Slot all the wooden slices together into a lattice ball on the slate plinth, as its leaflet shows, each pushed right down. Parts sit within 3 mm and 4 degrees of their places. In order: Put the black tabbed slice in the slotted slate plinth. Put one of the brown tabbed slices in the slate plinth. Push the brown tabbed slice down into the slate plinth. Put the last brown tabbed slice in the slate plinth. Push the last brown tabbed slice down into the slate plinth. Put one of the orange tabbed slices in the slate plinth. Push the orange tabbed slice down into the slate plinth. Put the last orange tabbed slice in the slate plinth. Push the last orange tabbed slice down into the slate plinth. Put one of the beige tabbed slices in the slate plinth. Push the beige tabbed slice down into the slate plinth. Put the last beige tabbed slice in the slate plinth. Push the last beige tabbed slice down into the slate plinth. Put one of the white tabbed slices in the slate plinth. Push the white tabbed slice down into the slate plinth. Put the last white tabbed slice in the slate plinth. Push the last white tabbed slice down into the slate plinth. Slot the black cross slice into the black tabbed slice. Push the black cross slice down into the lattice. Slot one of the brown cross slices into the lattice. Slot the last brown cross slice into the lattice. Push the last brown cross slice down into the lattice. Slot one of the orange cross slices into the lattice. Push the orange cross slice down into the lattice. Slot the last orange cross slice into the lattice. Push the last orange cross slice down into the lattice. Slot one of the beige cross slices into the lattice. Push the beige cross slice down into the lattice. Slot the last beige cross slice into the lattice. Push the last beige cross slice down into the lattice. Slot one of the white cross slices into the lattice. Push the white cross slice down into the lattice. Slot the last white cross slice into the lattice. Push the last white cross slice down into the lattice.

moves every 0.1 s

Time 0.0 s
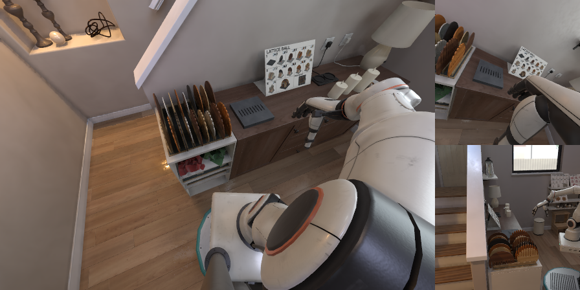C557 R591624350500600500503500600136t521485675i530648677m506649678r482650673l460647646e526534246

hold
R500497500
R500491500e500491500
R500483500e500482500
R500477500e500478500
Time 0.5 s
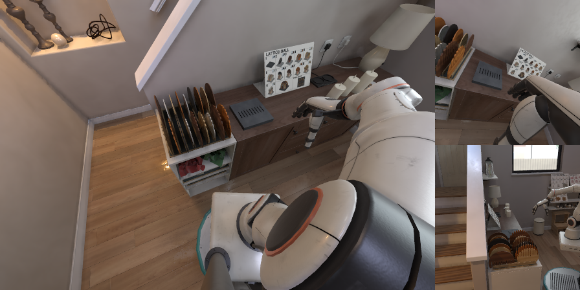C557 R591624350500600500503500600136t521485675i530648677m506649678r482650673l460647646e526535246

R500474500e499480499
R500475500e499480499
R500480500e500480500
R500481500e501480501
R500480500e500480500
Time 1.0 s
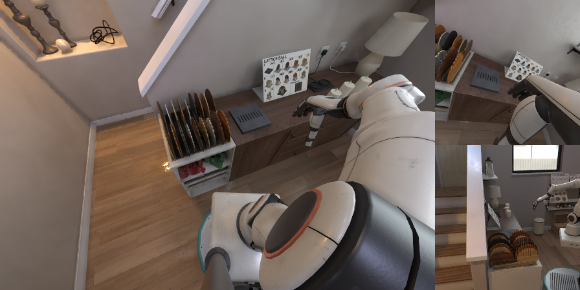C557 R591623350500600500503500600136t521485675i530648677m506649678r482650673l460647646e526535246

R500483500e501480501
R500490500e501483502
hold
hold
hold
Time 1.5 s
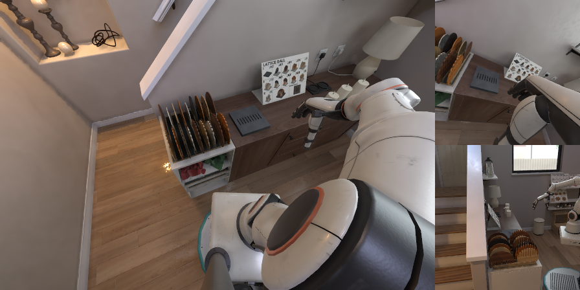C557 R591625350500600500503500600136t521485675i530648677m506649678r482650673l460647646e526534246

hold
hold
B502497505
B508491517
B516482532
B524474546
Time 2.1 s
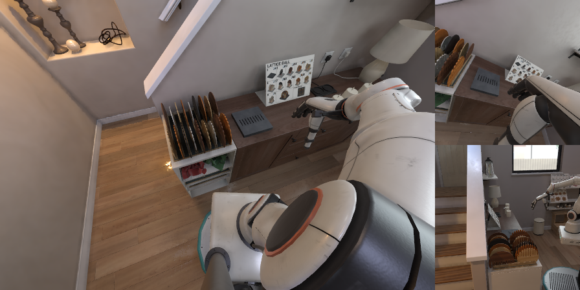C557 R591624350500600500503500600136t521484675i530648677m506649678r482650673l460647646e526534246

B531469558
R502501501 B534466566
B535464568
B534465566
B531468560
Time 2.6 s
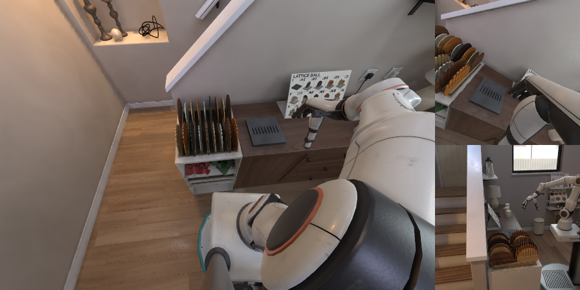C557 R591625350500600500503500600136t521484675i530648677m506649678r482650673l460647646e525534246

B527473552
B519480538
B511488524
hold
hold
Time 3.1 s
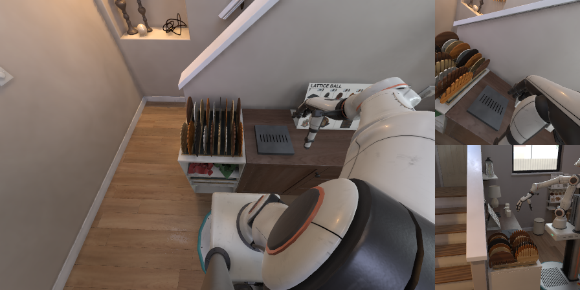C557 R591625350500600499503501600136t521484675i530648677m506649678r482650673l460647646e526534246

hold
hold
hold
hold
Ri501500500r500493501l500499500
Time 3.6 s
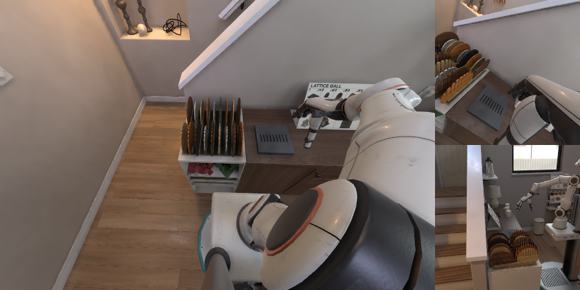C557 R591624350500600500503500600136t521484675i530648677m506649678r482650673l460647646e526534246

Ri502500500m501500500r500461498l502479508
Ri503500500m503500500r502417467l507436502
Rr503419431l510413468
Rm502500500r502456431l507435435
Ri501500500r501490461l502475443
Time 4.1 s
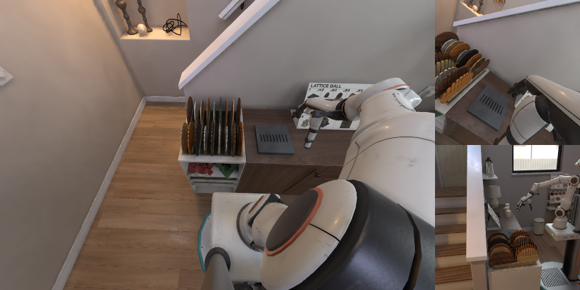C557 R591624350500600500503500600136t521484675i533648677m509649678r485557603l470553602e526534246

Rr501499491l500499470
Rr501500497l501500495
R495500501500498500500t500504501i500493501m500496500r501501494l501501496
R482502505500493501500t500510501i500487501m500490500r500501494
R470504509500488501500t500511501i500486500m500488500
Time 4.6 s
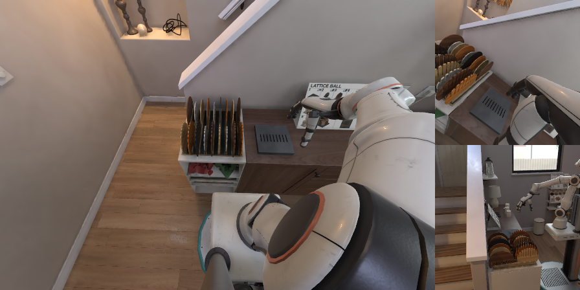C557 R586625351499600499496500600127t522492677i533637678m509642678r486557594l470555585e526534245

R466505510500487501500t500513500i500489500m500488500
R466504509501487502500t500512500i500489500m500488500
R467503509501487502500t500512500i500487500m500488500
R467504510500487502500t500513500i500488500m500488500
R466504510500487503500t500512500i500488500m500488500
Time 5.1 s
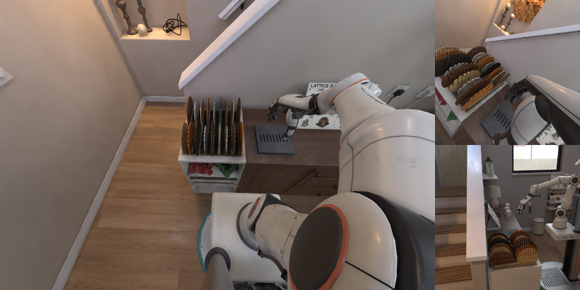C557 R567628356498600499471501596088t522511677i533618678m509623678r486557594l470555585e530534244

R467504510501487503500t500511500i500488500m500488500
R467504510501487502500t500510500i500488500m500488500
R467504510501487502500t500510500i500488500m500488500
R467504509501487503500t500510500i500488500m500488500
R466504509501487503500t500509500i500488500m500488500
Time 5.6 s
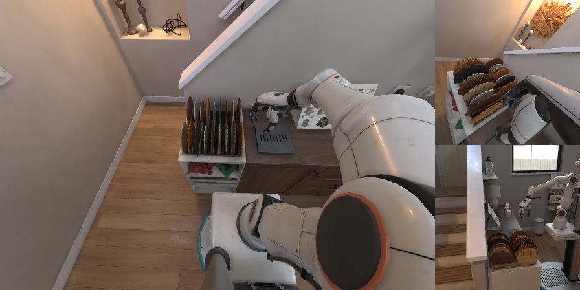C557 R549630361496600498448499586053t522527677i533599678m509603678r486557594l470555585e536533247

R467504510501487503500t500509500i500488500m500488500
R467504510501487503500t500510500i500488500m500488500
R467504510501488503500t500510500i500494500m500488500
R467504509501488503500t500511500i500494500m500495500
R466504510501487502500t500511500m500495500
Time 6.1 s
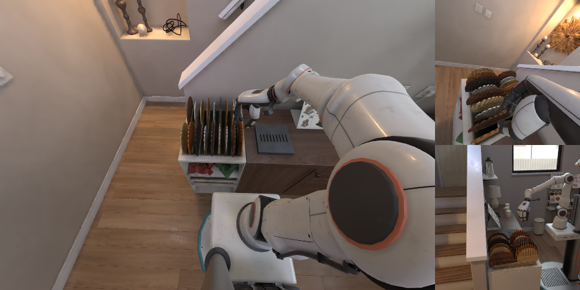C557 R530632366494600497429497570023t522542677i534585678m509588678r486557594l470555585e541531255

R467504510501487502500t500502499i500497499m500497499l500500499
R466504510501487503500t501510497i499493498m500491498r500500497l501501497
R466504510501487503500t500503500i500501500m500498500r500499500l501500500
R467504509500487503500t500506499i500498499m500498499r500500499l501500500
R467504509500487503500t501513496i499495498m500495497r500501497l500500498
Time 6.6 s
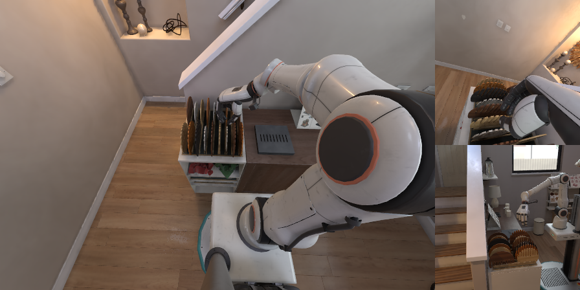C557 R511635371492600495414496550009t522551675i533581677m509582677r486557593l470556584e543531267

R468504509501488503500t499499501i500502501m500502501r500500501l500500501
R467504509501488502500t500501500i500501500m500499500r499500500l501500500
R467504510501487502500t500505499i500498500m500498500r500501497l500501497
R467504510501487503500t500496502i501502501m500502501r500500501l500500501
R468504509501488503500t499494502
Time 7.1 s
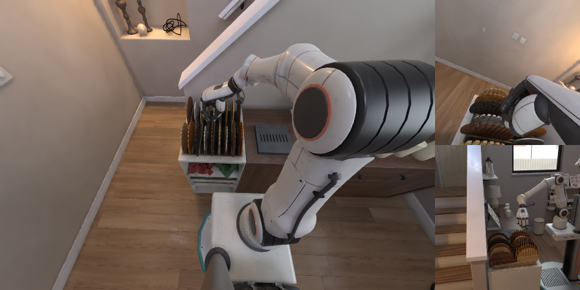C557 R493637377491599494404493527005t522555675i533581678m509581677r486557592l470556583e541533282

R468505509500488503500r500500503l500500502
R468507509500488502500r500500501l501500501
R468509509501488502500
R469510508501489502500
R475509507501492502500
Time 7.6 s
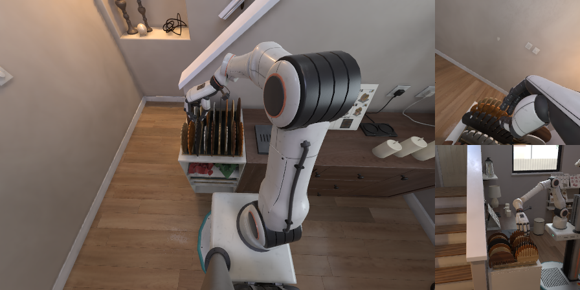C557 R475642381491599491401491505012t521550676i534583678m509583678r486557594l470555585e536539298

R487505503500496502500
R498501500
hold
hold
hold
hold
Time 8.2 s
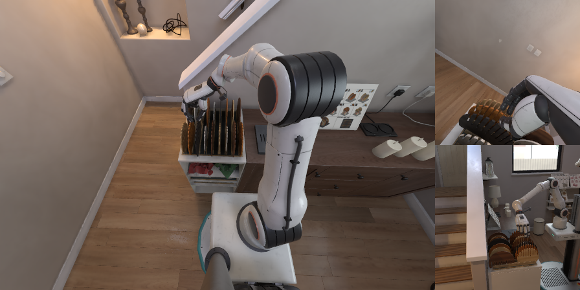C557 R473643382489599491401490503012t521550676i534583678m509583678r486557594l470555585e534540301

R501497499
R502497498
hold
R501499499
hold
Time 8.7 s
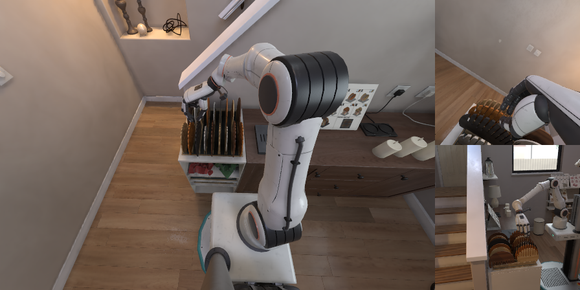C557 R473643382489599491401490503012t521550676i534583678m509583678r486557594l470555585e534540301

hold
R502504498
R503511498
R503514499
R503514499
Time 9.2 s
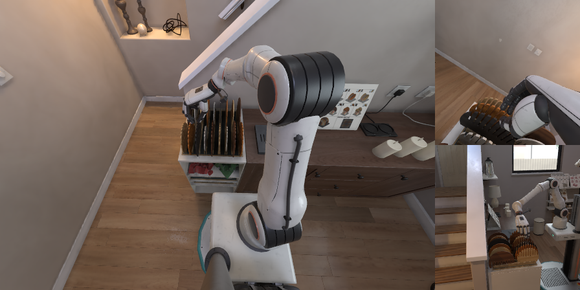C557 R474647382489599491401490503012t521550676i534583678m509583678r486557594l470555585e534541302

R504515498
R503515499
R502513499501501500500
R502514499
R501514499
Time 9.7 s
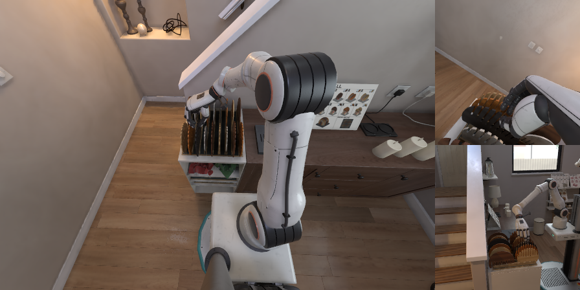C557 R475655382489599491401490504012t521550676i534583678m509583678r486557594l470555585e534542305

R501514499
R501509499
hold
hold
hold
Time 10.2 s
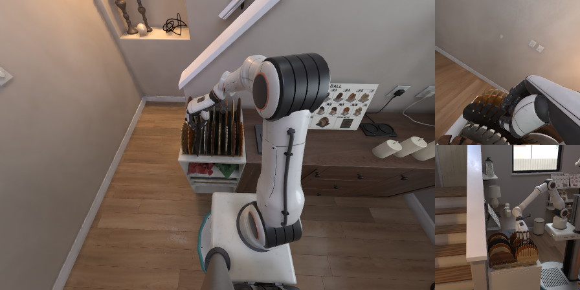C557 R475659382489599492401490504012t521550676i534583678m509583678r486557594l470555585e533544307

hold
Rt500504500i500495500m500496500
Rt500505500i500494500m500495500
Ri500494500m500495500
Rt500504500i500493499m500495500
Rt500499500i499498499m500495500
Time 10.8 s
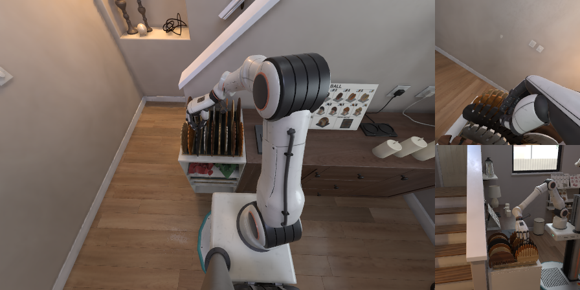C557 R475659382489599492401490504003t521554677i534578679m509578678r486557594l470555585e533544307

Rt500502499i499498499m500499499
Rt501508497i499497498m500499498r500500497l500500498
Rt501514495i499494498m500497497r500500496l501500496
R501495498500500499500t501514495m500495497r500500496
R500486498500499498500t501513496r500500496l501501496
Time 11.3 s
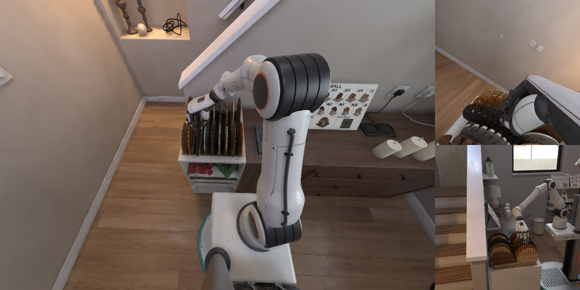C557 R475659382490599492401490504000t521555676i534576678m509577677r486557590l470556581e533543307

R500476499500499497500i498493498r500500496l501501496
R500469499500500496500r500500496
R500462499500500497500r500501496l500501497
R500452499m499495498r500501496l500501497
R501447499499500499500
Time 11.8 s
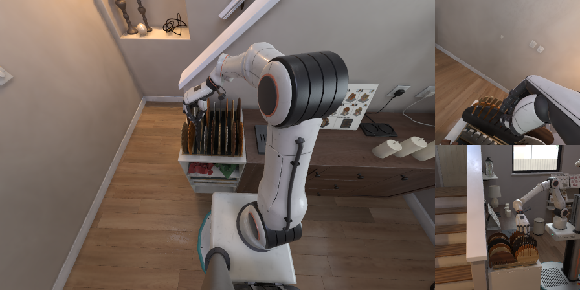C557 R475641382495600492400495503000t521555676i534575678m509577677r486557584l470557576e534539299

R502445498i499495498r499501497l500501497
R503444499
R507445499r499502498l500501498
R517453500
R534467502
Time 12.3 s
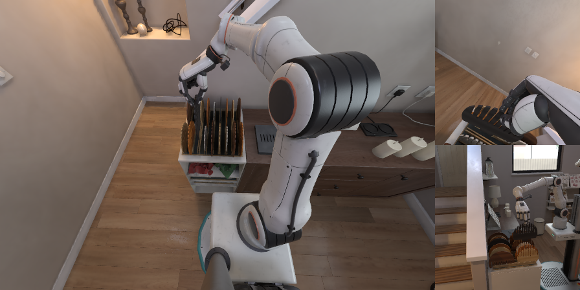C557 R477615382495600492400496504000t521555676i534576678m509577677r486559581l469559573e537536292

R547482503r500502498l500501499
R554493504499500501500
R556498504
R556500504
R556500503499499500500
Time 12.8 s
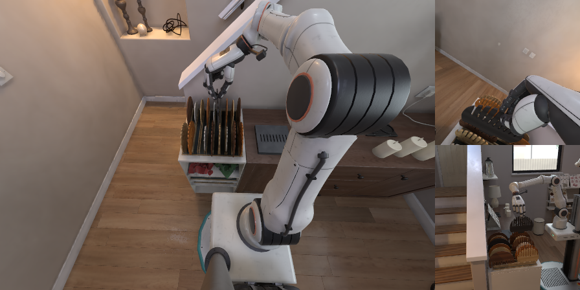C557 R502608384494599492400494504000t521555676i534576678m509577677r486561579l469560572e543536291

R556500503
R555501504
R556503504499500499500
R556506504
R554511503
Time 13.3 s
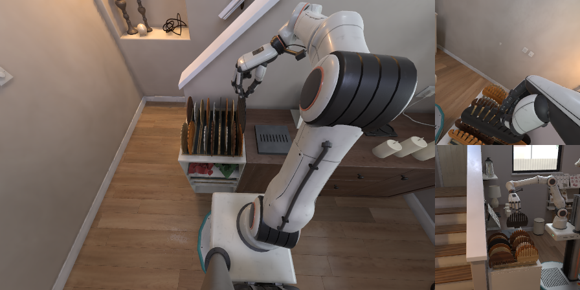C557 R532609387492599492400493504000t521555676i534576678m509577677r486561579l469560572e550538297

R553517503
R549523503
R547527503
R546530502500500498500
R546530502
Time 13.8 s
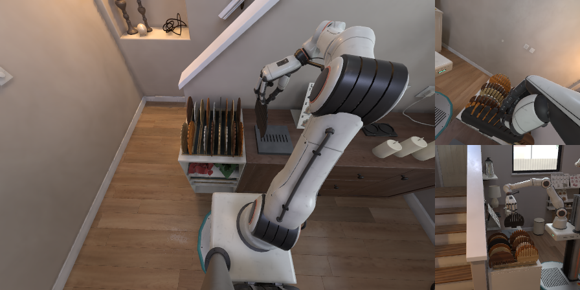C557 R559620389493599491400493504000t521555676i534576678m509577677r486561579l469560572e560544305

R545530502
R545530503
R544530502500500498500
R544530502
R545530502
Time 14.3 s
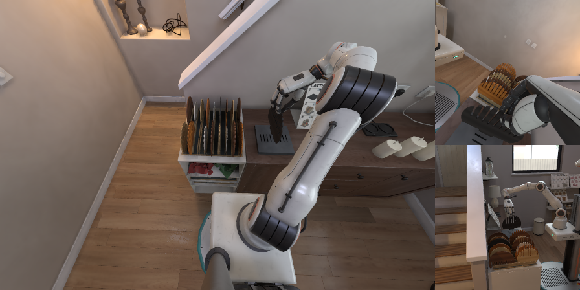C557 R586638391494599491400494504000t521555676i534576678m509577677r486561579l469560572e573554314

R538526502
R520514500
R505503499501499498500
hold
hold
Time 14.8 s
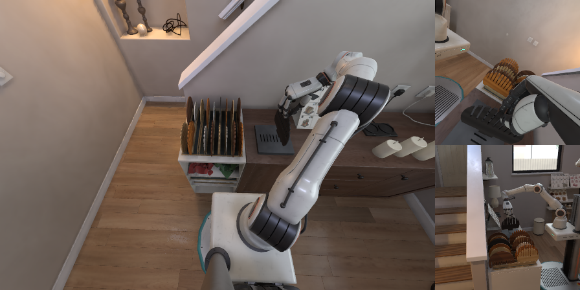C557 R596645392495599491400495503000t521555676i534576678m509577678r486561579l469560572e578560318

hold
R499499499
R498499499
hold
R498499499
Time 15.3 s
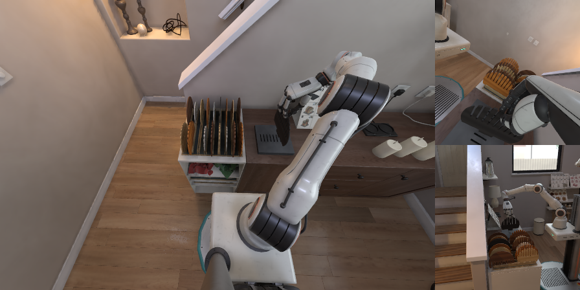C557 R596645392495600491400496503000t521555676i534576678m509577678r486561579l469560572e578560318

hold
hold
R499505497500504503500
R499511496499508506500
R500512496500506505500
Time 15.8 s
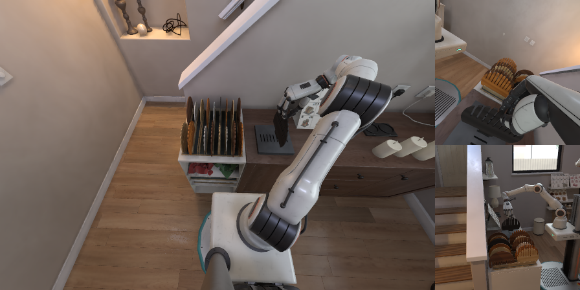C557 R595648391491599491401491509000t521555676i534576678m509577678r486561579l469560572e579560317

R499510498500503502500
R499509499
R500508499
hold
R499500498
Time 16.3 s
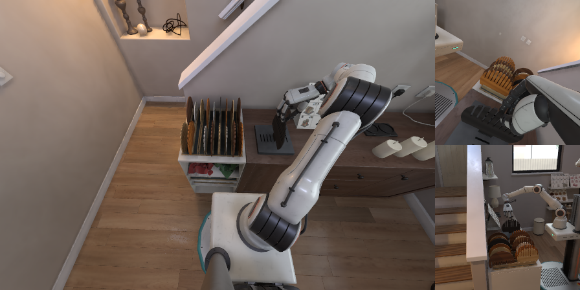C557 R595653391488599491401490511000t521555676i534576678m509577678r486561579l469560572e580562318

R499499499501500500500
R499499499
hold
R498499499
R497500499
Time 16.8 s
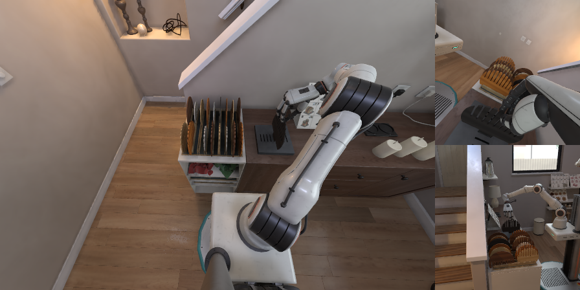C557 R595653391488599491401489511000t521555676i534576678m509577677r486561579l469560572e580561317

hold
hold
hold
R501499499
R502499499
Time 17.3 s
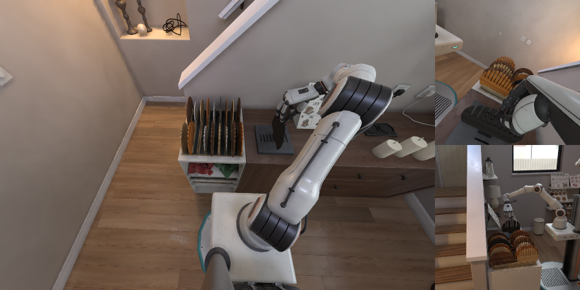C557 R594653391488599491401489511000t521555676i534576678m509577678r486561579l469560572e580561317

R502499499
hold
hold
hold
R498499499
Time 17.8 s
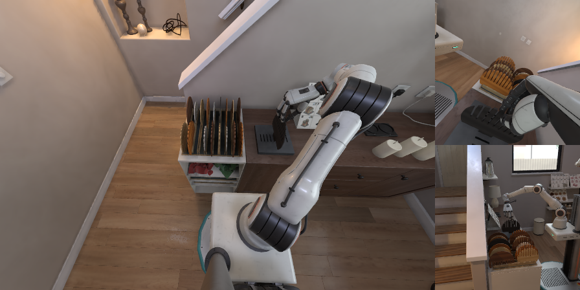C557 R595653391488599491401489511000t521555676i534576678m509577678r486561579l469560572e581562318

R498500499500499500500
R498502499
R499503499
R499503498
R499502499
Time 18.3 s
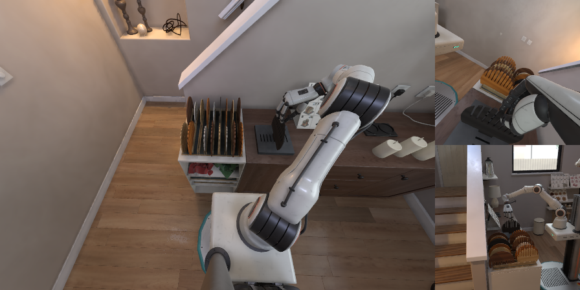C557 R595655391488599491401489510000t521555676i534576678m509577678r486561579l469560572e581562318

R499501499
hold
hold
hold
R500501499
R500503499
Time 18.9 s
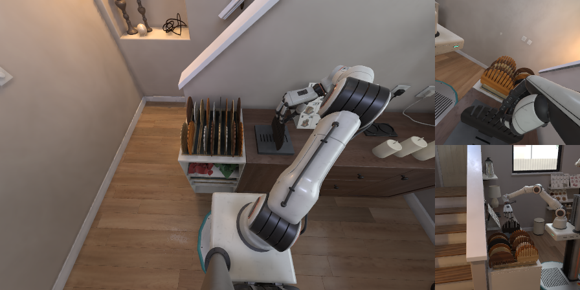C557 R595656391488599491401489511000t521555676i534576678m509577678r486561579l469560572e581562318

R500504499
R500504499
R500504499
R500504499
R500502499
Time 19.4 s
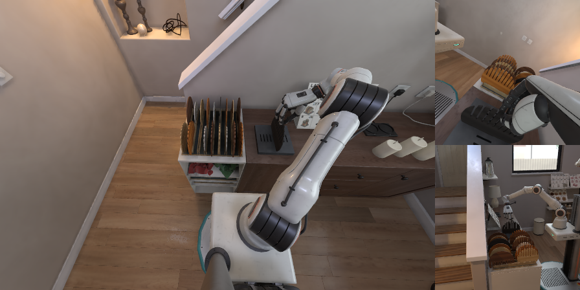C557 R595658391488599491401489511000t521555676i534576678m509577677r486561579l469560572e581563319

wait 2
R499500499t502509498i499496499m500495498
Rt501503499i500499499m500498499
Rt500499500i500501500m500501500
Rt500499500i500501500
Rt500498500i500502500m500502500
Ri500502500m500502500
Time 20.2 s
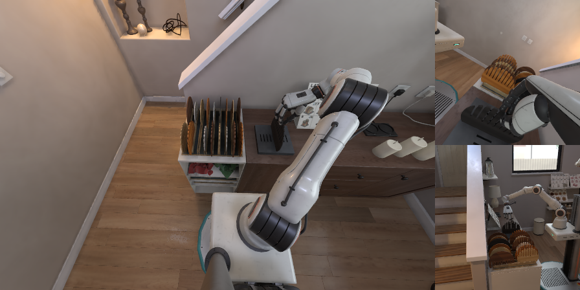C557 R595659391488599491401489510004t521553676i534577678m509579678r486561579l469560572e581563319

hold
Ri500503500r500499502l500499502
R500498499i500503500m500501500r500495505l501496504
R500493499r500497509l501498505
R499488499r500499505l501498508
